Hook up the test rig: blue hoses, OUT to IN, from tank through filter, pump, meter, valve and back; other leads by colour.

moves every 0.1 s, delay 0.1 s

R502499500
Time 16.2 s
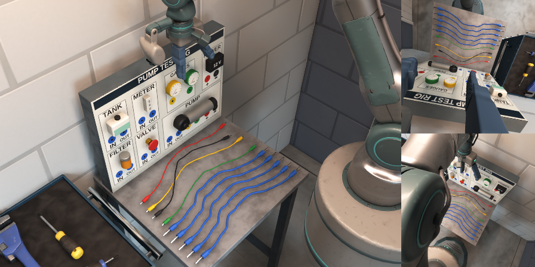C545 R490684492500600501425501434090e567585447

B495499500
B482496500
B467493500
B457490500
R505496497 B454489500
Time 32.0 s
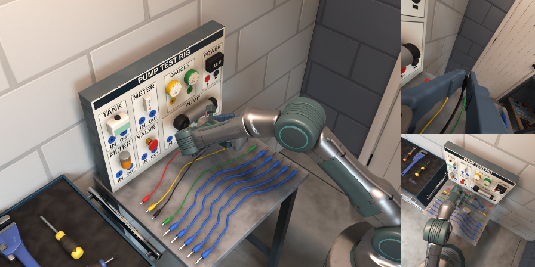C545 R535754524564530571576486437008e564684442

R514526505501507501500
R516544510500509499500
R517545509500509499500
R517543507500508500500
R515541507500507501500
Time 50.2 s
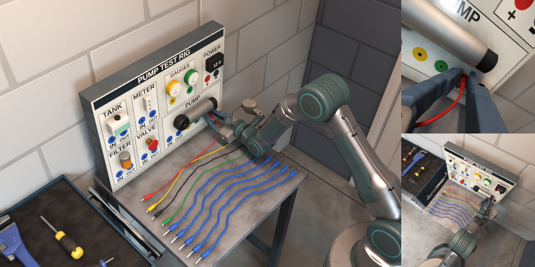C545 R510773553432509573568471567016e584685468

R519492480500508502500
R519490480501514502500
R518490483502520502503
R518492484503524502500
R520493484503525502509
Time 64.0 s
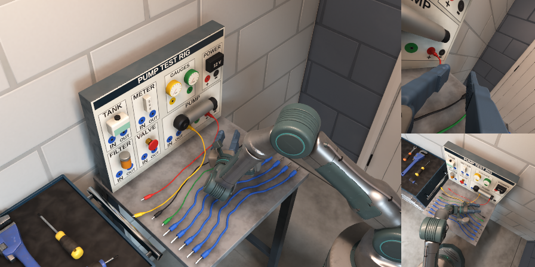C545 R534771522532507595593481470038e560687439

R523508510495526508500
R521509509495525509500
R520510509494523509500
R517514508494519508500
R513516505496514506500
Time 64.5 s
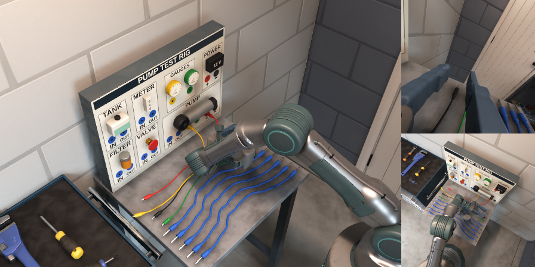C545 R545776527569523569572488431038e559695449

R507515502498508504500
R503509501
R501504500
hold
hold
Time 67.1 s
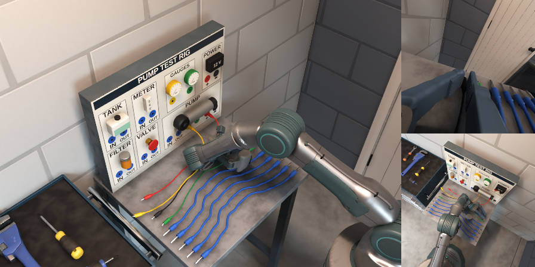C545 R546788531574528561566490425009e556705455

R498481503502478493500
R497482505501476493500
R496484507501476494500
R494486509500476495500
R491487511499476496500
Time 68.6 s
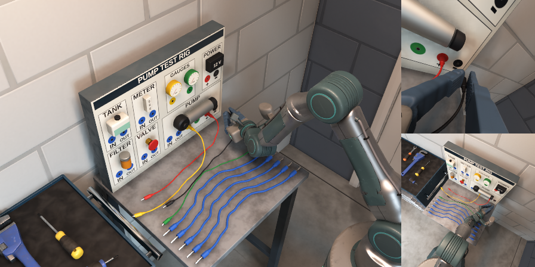C545 R527772552458525587582470548009e587675458

R485503515500490500500
R488501512
R493499507
R497497502
hold
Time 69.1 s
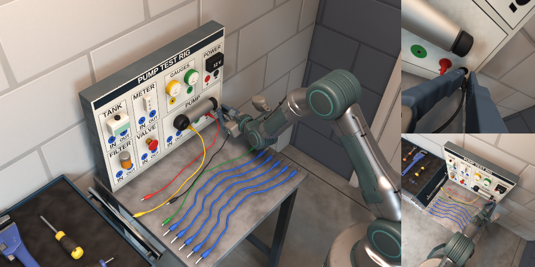C545 R521773557451525583578470555009e587678462

hold
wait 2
R499499500500499500500
R498500500499499500500
R497500501
R497499501
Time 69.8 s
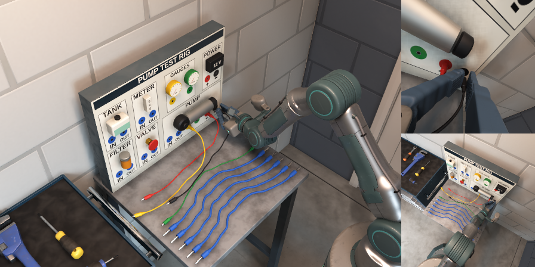C545 R521773558450526583577470556009e587678462

R497498502
R497498502
R497499502
R497499503
R497498503
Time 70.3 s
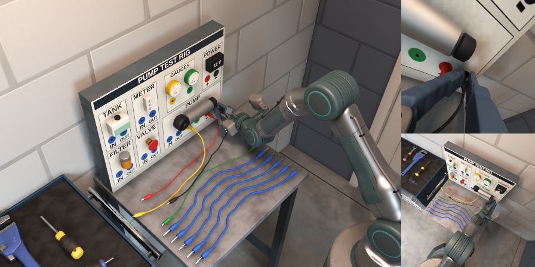C545 R519773559450526583577470556009e586679463

R497498503
R496498504
R496498504
R501498499
R501498499
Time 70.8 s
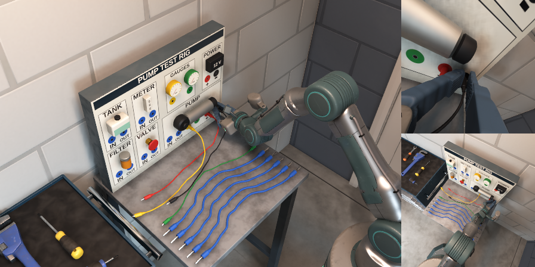C545 R518773560450526583577470556009e586680463

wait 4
R501498499500500500510
R501498499500500500507
hold
hold
R500498499501498501500
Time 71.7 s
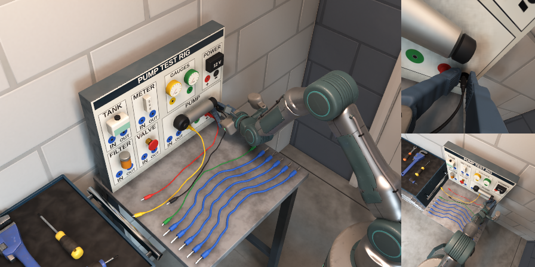C545 R518773560450526583577470556016e586680463

R500498500505493504500
R500498500509489507500
R500500499510487508500
R499500497508489507500
R500499497504494504500
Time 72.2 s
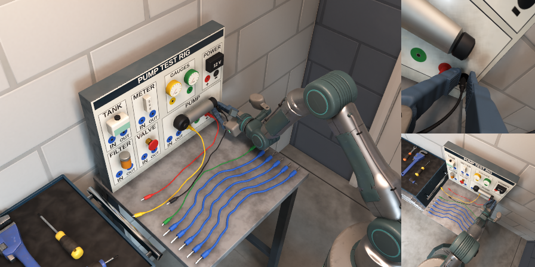C545 R518773560436511576570470564016e588686471

R500498498
hold
R500499499500500500484
hold
hold
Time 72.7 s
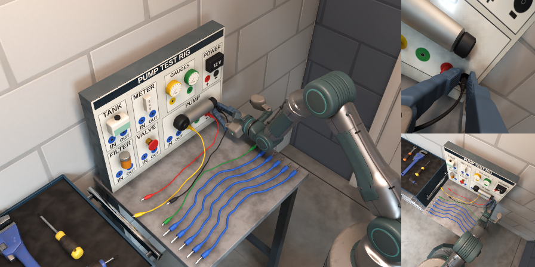C545 R517773560433508574569470566015e588686472

hold
hold
hold
R499499499
R497499501
R495499503
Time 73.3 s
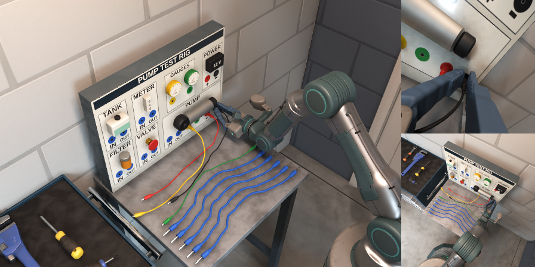C545 R518773560433508574569470566009e588686472

R493499505
R492499506
R492499507
R493499506
hold
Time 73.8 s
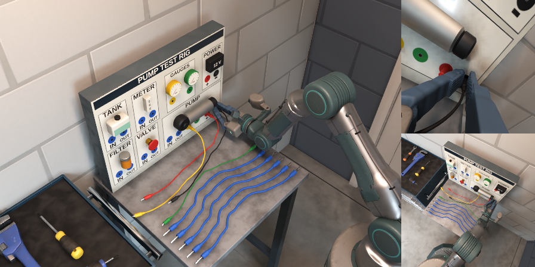C545 R516773561433509574569470566009e587687472

hold
R497499502
R502499499500500500510
R503498499500500500507
R504498499
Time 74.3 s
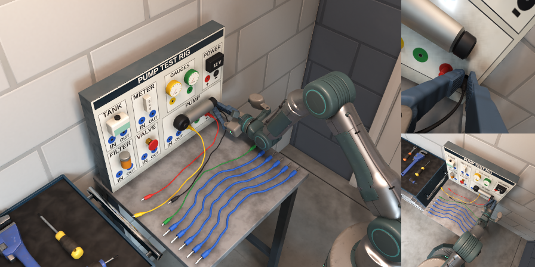C545 R516773561433509574569470566011e588687472

R506497496
R508496491
R513494485500503501500
R518492480500507502500
R519490480500513504500
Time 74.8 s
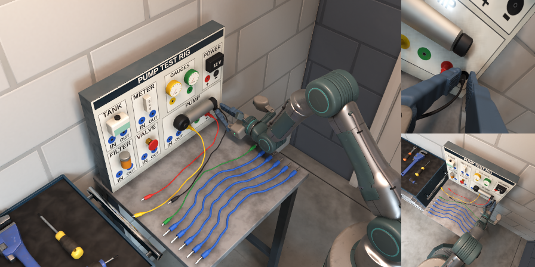C545 R521772557435508576571471564016e589684470

R519490482500519504503
R517493483500523503500
R518496483500524503506
R519499482501524502500
R520501481501525502503
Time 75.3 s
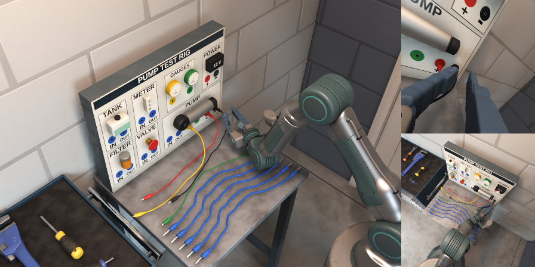C545 R532769546470505595593477530022e580679457

R520503481500526502500
R519504480500527502504
R519505480499527502500
R519505481498527503503
R519504481498527504500
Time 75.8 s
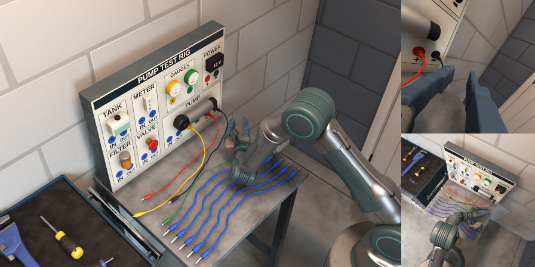C545 R542771536518506598597481483032e568684448

R517505481497526505503
R516505482496526507500
R516506483495526508503
R515507483493525508500
R513508483493523508500
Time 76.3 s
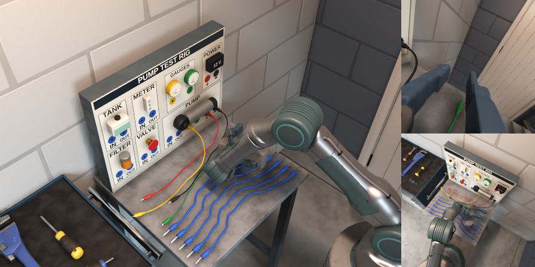C545 R550774528556516581583488445038e563688446

R511513486494519507500
R508516491495514506500
R505514496497507504500
R503509498
R502504499
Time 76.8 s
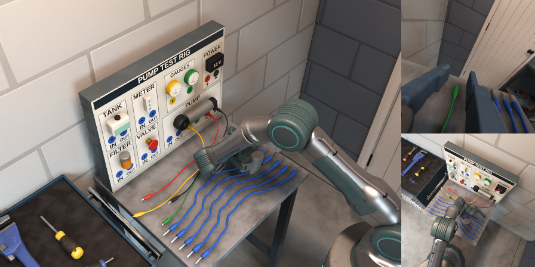C545 R554782522573529562567489427038e561692449

R501501500500500500500
hold
hold
hold
R498501502500500500479
R496505504
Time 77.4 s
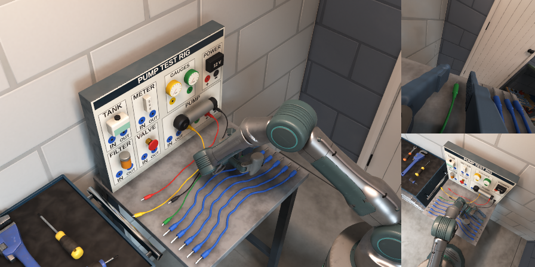C545 R554783522573529562567489427038e560693449

R496509505
R498510503
R500511501
R501510500
R501507500
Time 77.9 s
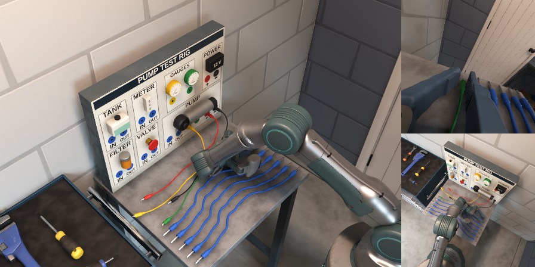C545 R552788524573529562567489427017e558698451

R501504500
R501503500
hold
R501503500499500500483
hold
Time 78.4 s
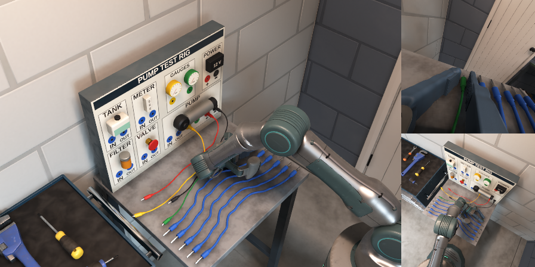C545 R552789524573529562567490426017e558699451

hold
hold
hold
R503501497
hold
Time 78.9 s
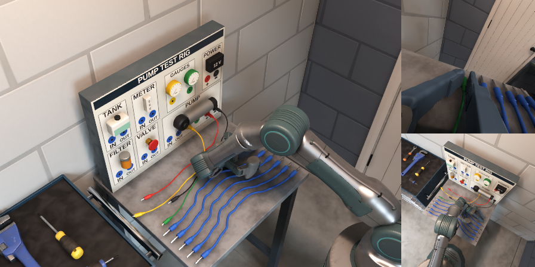C545 R552790525573529562567490426009e558699452

hold
hold
R502497498499499500500
R503490498500497499500
R503479499501489497500
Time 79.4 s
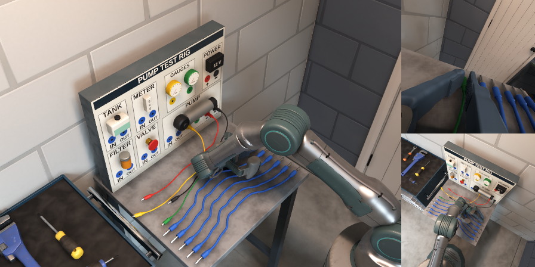C545 R552789524572529563568490427009e558699451

R502471499501481496500
R500468499501476496500
R496470501501475497500
R488477504500474497500
R480483506500474498500
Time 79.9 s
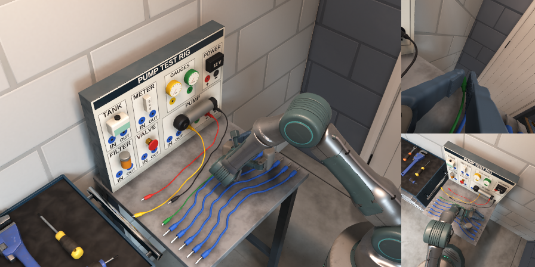C545 R551775524544524587590485459009e567682443

R471488509500474499500
R465492511499474499500
R460495512498473499500
R457496512498473499500
R455497513499473499500
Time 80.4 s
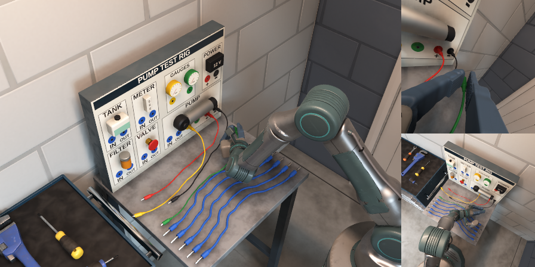C545 R529770530494525597598482511009e576673441

R454498513499473498500
R457501512499473498500
R463504511500475498500
R471506512500481499500
R478505513500488500500
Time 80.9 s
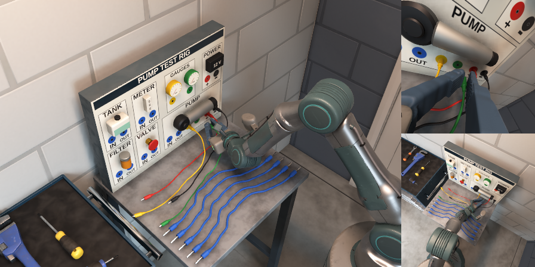C545 R509772536456527586584478550009e578674447

R486502511500494501500
R493499508
R497497504
R500498501
hold
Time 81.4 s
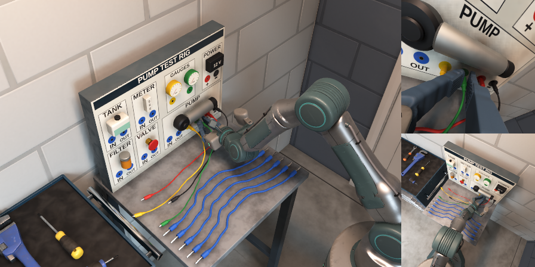C545 R503773540449527582580478557009e578677452

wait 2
R500499500
R499499501
R498499501500501500500
R498499502
R498499503
R498499503
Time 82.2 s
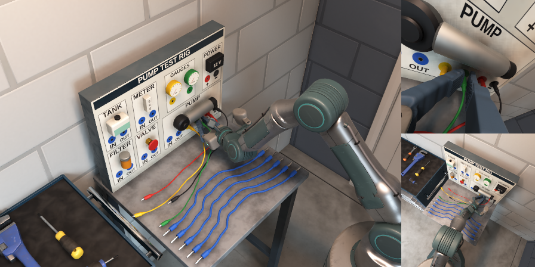C545 R502773541450527582580478556009e577678452

R498499503
R497498503
R497498503
R497498503
R497498503
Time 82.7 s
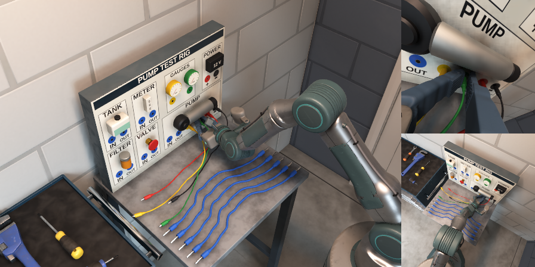C545 R501773542450528582580478556009e576679453

R497498503
R501499500
hold
R501498499500500500500
hold
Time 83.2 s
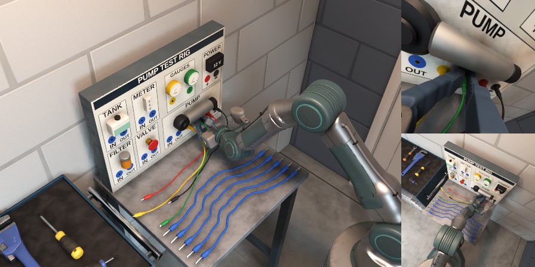C545 R500773543450527582580478556009e576679453

hold
hold
R501498499500500500510
R501498499500500501507
hold
hold
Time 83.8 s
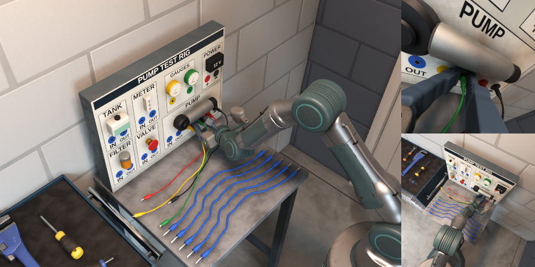C545 R501773543450527582580479556017e576679453

R500499500501499500500
R500498500503496502500
R500498500505493504500
R501499500506492505500
R501499500506492506500
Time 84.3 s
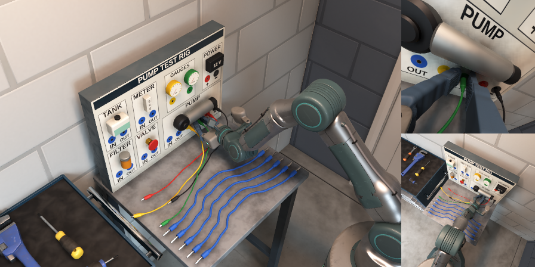C545 R500773543443521580577479560016e577680455

R500499500507490507500
R499499499507491506500
R500500499504495503500
R500498499502498501500
hold
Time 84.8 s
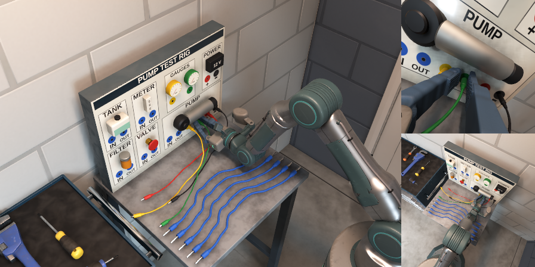C545 R500773543432509573570479568016e577685462

R501499499500500500484
hold
hold
hold
R500498500
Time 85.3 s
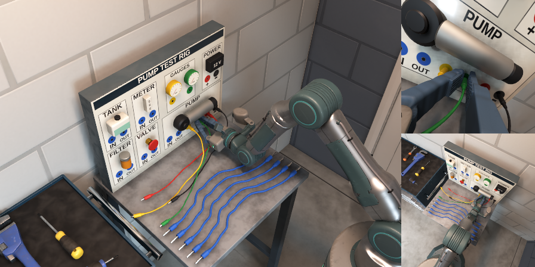C545 R500773543432508573570479568010e577686462

R498498502
R496498503
R494498505
R493498506
R493498506
